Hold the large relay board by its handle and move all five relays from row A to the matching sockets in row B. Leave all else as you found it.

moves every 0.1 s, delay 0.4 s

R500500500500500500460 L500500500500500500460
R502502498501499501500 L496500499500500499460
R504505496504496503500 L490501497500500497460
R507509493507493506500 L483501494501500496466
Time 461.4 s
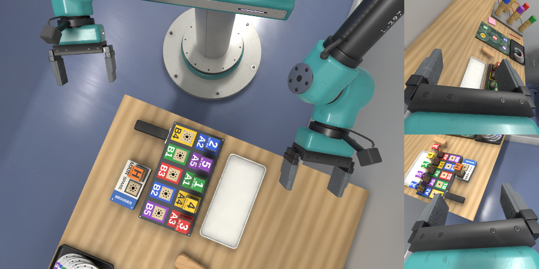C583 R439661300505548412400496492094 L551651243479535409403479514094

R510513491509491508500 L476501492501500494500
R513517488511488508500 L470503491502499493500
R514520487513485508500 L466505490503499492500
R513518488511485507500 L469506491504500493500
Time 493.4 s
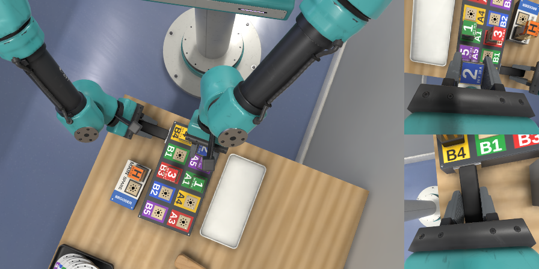C583 R465715281567570475465500406030 L497682259481582446406501535035

L467515466500501500500
L471524471
L481533480
L490536489
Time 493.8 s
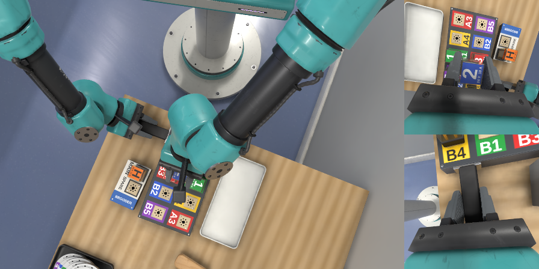C583 R465715281567570475465500406030 L482681244481582447406500535035

L496530495
L499522499
L500510500
hold
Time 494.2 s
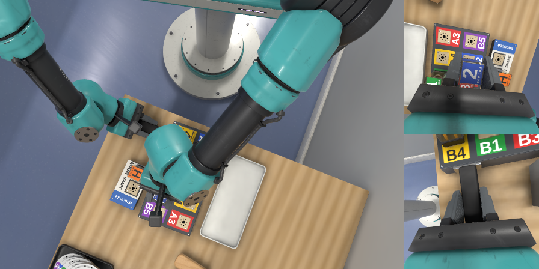C583 R465715281567570475465500406030 L474694235480582447406500535035

hold
hold
L500501501
L500502500
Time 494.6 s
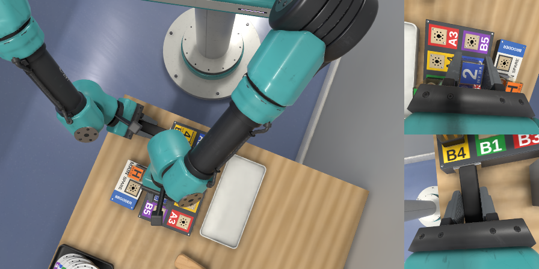C583 R465715281567570475465500406030 L473700235480582447406500535035

L500504500
L500505500
L500505500
L500505500
L500506500
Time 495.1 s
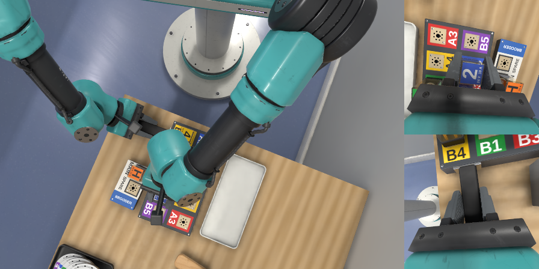C583 R465715281567570475465500406030 L473701235480582447406500535035

L500506501
L500507500
L500509500
L500510500
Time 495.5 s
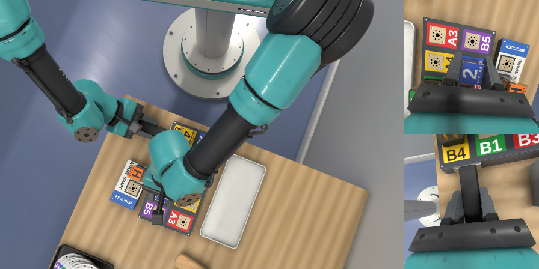C583 R465715281567570475465500406030 L473703235480582447406501535035

L500511500500500500500
L500513500
L499515500
L499515500
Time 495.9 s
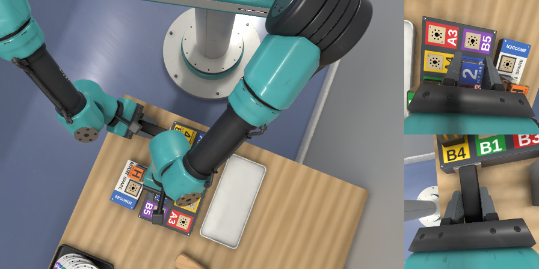C583 R465715281567570475465500406030 L473703235480582446406500535035

hold
hold
L500506500
L500502500501500500512
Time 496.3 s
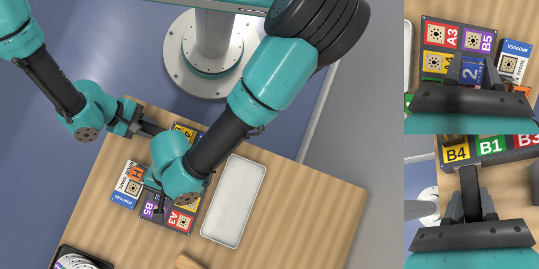C583 R465715281567569475465500406030 L473705235480582446406501535035

L500501500
L499501500500500500500
L500500500
L500498501
L500489500
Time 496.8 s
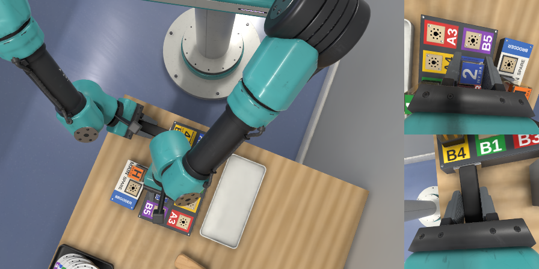C583 R465715281567569475465500406030 L473705235480582447406500535045

L500479500
L503468501
L507462503502500499500
L519468506505500498500
